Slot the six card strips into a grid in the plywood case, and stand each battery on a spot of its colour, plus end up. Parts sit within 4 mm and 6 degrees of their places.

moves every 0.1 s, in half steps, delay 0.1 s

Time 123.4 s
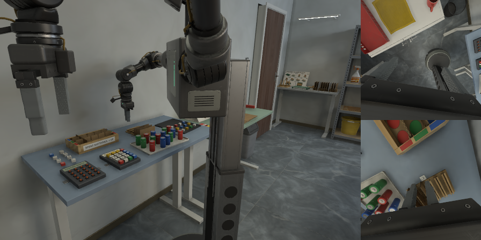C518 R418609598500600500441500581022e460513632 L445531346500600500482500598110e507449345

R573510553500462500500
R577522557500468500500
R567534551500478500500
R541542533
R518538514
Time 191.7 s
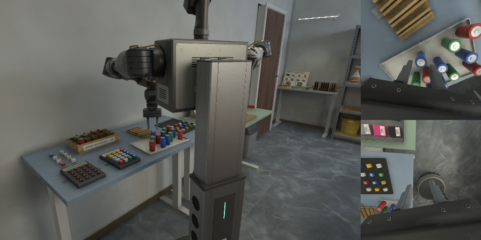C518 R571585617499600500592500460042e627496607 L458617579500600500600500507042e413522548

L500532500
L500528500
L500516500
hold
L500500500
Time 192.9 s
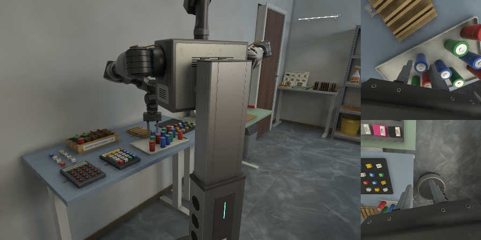C518 R571585617499600500592500460042e627496607 L458623579500600500600500508041e414526548

hold
hold
hold
L500486500
L500464500
L498434499e492446504
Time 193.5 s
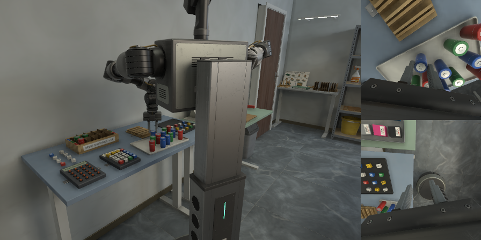C518 R571585617500600500592500460042e627496607 L458620579500600500600500508032e413524548

L496406499
L478396495
L453406489e458418474
L422430482e446424460
L400456479e431444445
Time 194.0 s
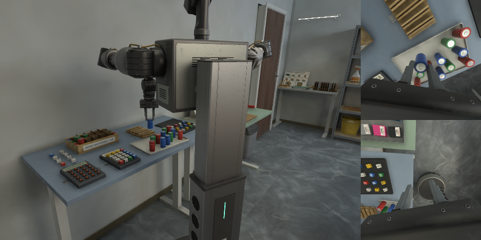C518 R571585617499600500592500460042e627496607 L450599577500600501600500508032e405506543

L386476476e424470434
L380490475e427484431
L380496475
L383500473
L382500475
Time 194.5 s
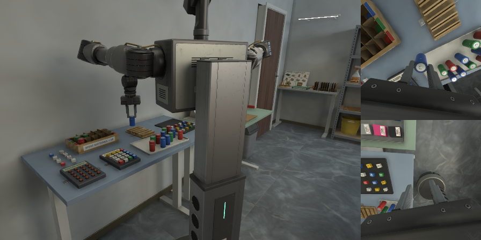C518 R571585617499600500592500460042e627496607 L421596570501600500600499508032e388501526

L382500475
L382500475e461492439
L382498475
L380498475
L384500474
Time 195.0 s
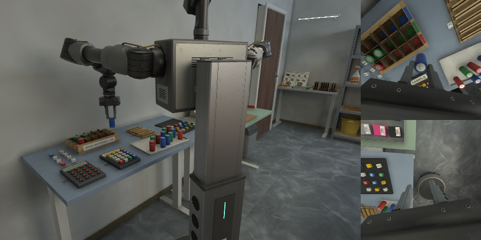C518 R571585617499600500592500460042e627496607 L392596564501600500600499508032e378501511

L382498475
L382498475
L382500475
L382500475
L386504476
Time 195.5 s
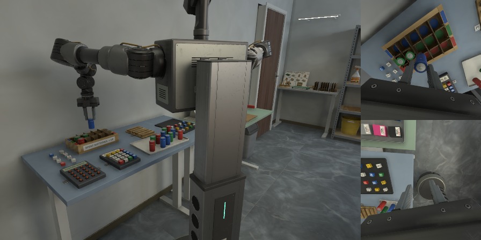C518 R571585617499600500592500460042e627496607 L364596557501600500600499508032e374502502

L388512477
L407522481
L435530486
L466526494
hold
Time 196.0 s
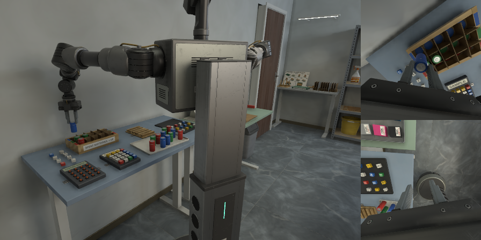C518 R571585617500600500592500460042e627496607 L344602553500600500600500508032e375508505

hold
L502498501
hold
L500504500
L499522502
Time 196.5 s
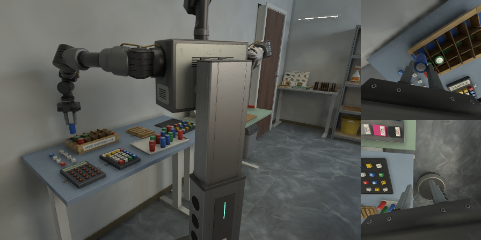C518 R571585617499600500592500460042e627496607 L343602553500600500600500508032e375508505

L501544503
L502564501
L500574500
L501566498
L500548500
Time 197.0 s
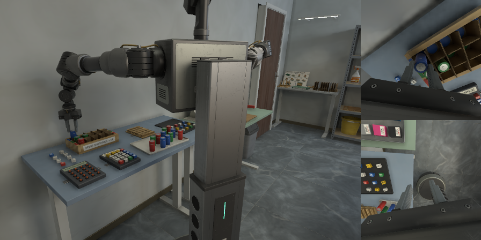C518 R571585617500600500592500460042e627496607 L343617553500600500600500508032e377518509

L500522500
hold
hold
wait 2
L501500498500500500510
hold
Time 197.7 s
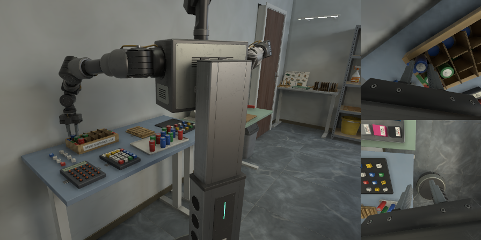C518 R571585617500600500592500460042e627496607 L343620553500600500600500508032e377521509

hold
L500500500
hold
hold
L500486500
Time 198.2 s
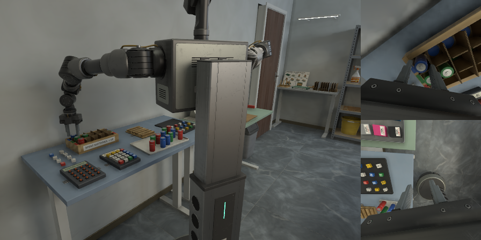C518 R571585617500600500592500460042e627496607 L343620553500600500600500508042e377521509

L501462498
L515442500500502500500
L542434501
L575444501500504500500e479448460
L602462501500506500500e482458463
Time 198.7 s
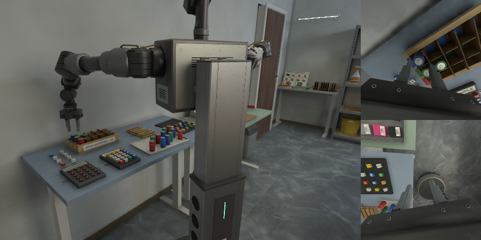C518 R571585617500600500592500460042e627496607 L348609553500600500600500507042e374511503

L619482502498508499500e490474480
L625494502498508499500
L627498503501508498500
L627500503501508498500
L627500503501510498500
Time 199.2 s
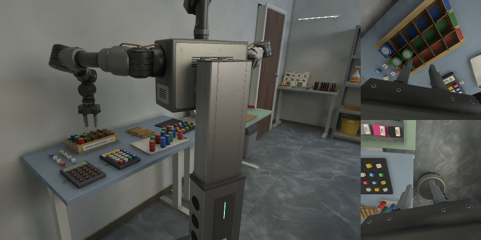C518 R571585617500600500592500460042e627495607 L377605554499600500600501501042e373508500

L627502503498510499500e516502541
L627502503498510499500e522500551
L627500503498508499500e527498559
L625498504501508498500
L625502502501510498500
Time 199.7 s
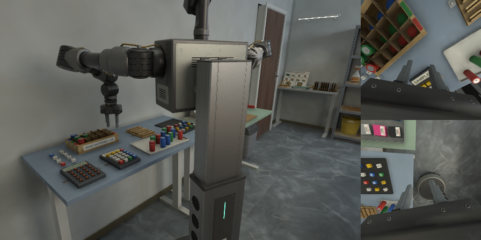C518 R571585617499600500592500460042e627496607 L408605555499600500600501493042e379509513

L625500502501510498500
L627500503500508500500
L627502503498508499500e569508587
L625506502498510499500e576510585
L619516502e580516580
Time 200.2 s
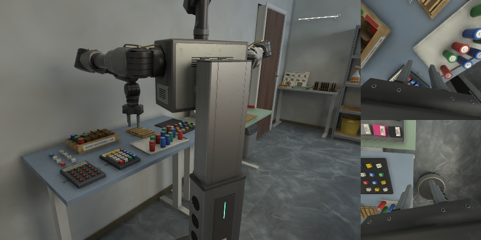C518 R571585617500600500592500460042e627495607 L439606557500600500599500486042e393511533

L611532502501506498500
L582546501
L548550501
L519542500
L504524499
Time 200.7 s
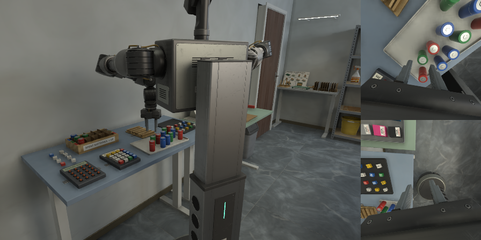C518 R571585617499600500592500460042e627496607 L460615557500600500598500482042e407521544

hold
hold
hold
L500512500
L500526500
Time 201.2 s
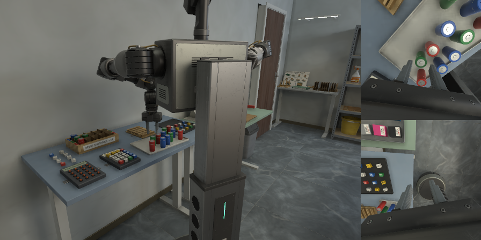C518 R571585617499600500592500460042e627496607 L460617557500600500598500482042e407522544

L499532497
L498528499
L498518499
L500506500
hold
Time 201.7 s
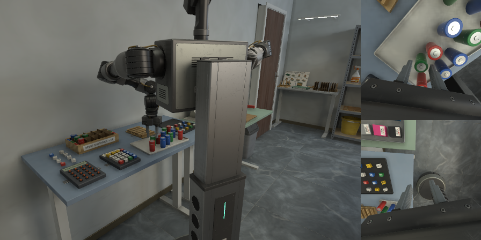C518 R571585617499600500592500460042e627496607 L460623557500600500598500482042e407527543

hold
L500500500
L500500500500500500478
hold
hold
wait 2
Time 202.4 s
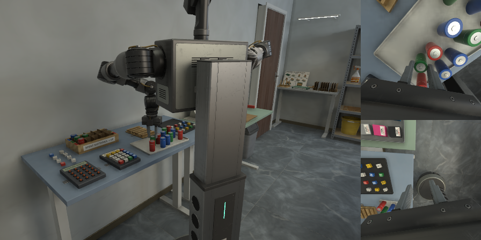C518 R571585617499600500592500460042e627496607 L460623557500600500598500482032e407527543

hold
L500488500
L500464500
L498434499
L496406501e492420504
Re500498500 L479398502e486390498
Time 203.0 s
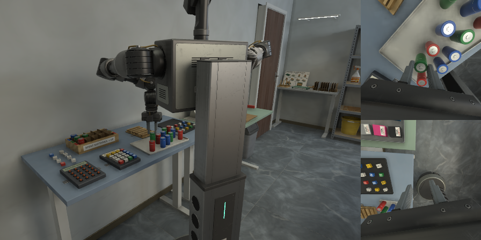C518 R571585617500600500592500460042e627496607 L459612557500600500598500482032e406518544

L451408503499498502500e465394476
L421430504500494500500e442420450
L400454506500492500500e427456433
L384476507500490500500e427474426
L380492508500490500500e433488426
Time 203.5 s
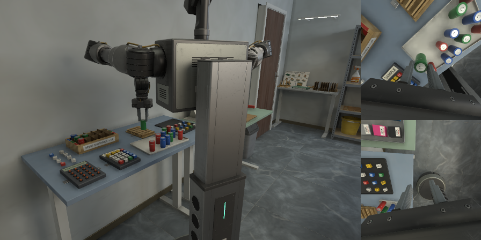C518 R571585617499600500592500460042e627495607 L441596558500600500599500487032e393501532

L379498510500488500500e438492426
L381498511500488500500e448498431
L381498511499488502500e454498435
L380500508499490502500e462498442
L378500507500490500500e471498451
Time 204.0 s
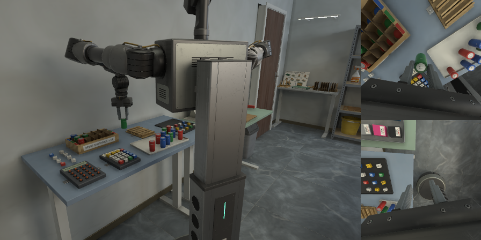C518 R571585617499600500592500460042e627495607 L411596560500600500600500496032e381500515

L380498508502490501500
L379498510501488503500
L382500509499488502500
L384506509499490502500
L386512508500492500500
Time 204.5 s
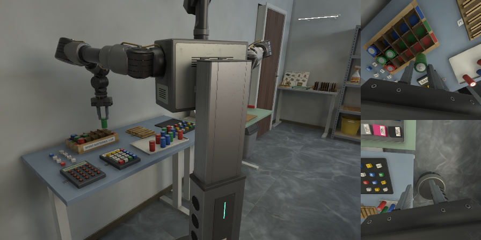C518 R571585617499600500592500460042e627495607 L382596562501600500600499505032e376501507

L405520508502494501500
L436528505
L468528502
L489516501499500502500
L499502502
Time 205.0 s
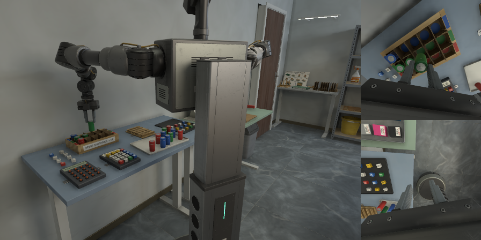C518 R571585617500600500592500460042e627495607 L367602563500600500600500508032e376506508

hold
hold
L500522500
L500546500
L500568500
